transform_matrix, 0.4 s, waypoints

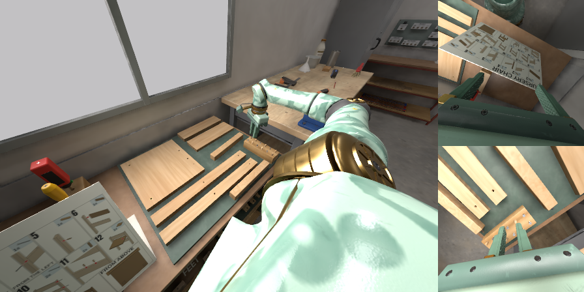R 307 -642 132, 1 2 -100, 77 -63 -1, 22. L 494 176 402, 0 0 -100, 0 100 0, 110. Base. Head -56 42. Camera 127 -70 573, 41 -61 -67, -83 -56 0
right matrix: 0.633 0.774 0.005 0.307 0.774 -0.633 0.019 -0.642 0.018 -0.008 -1.000 0.132; gripper: 0.022
left matrix: -1.000 0.000 0.002 0.494 0.000 1.000 -0.001 0.176 -0.002 -0.001 -1.000 0.402; gripper: 0.110
base: 0.000 0.000 0.000
head: -0.977 0.739

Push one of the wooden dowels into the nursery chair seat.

right matrix: 0.674 0.739 0.011 0.308 0.739 -0.674 0.013 -0.654 0.016 -0.001 -1.000 0.125
left matrix: -1.000 0.000 0.001 0.494 0.000 1.000 -0.001 0.176 -0.001 -0.001 -1.000 0.402
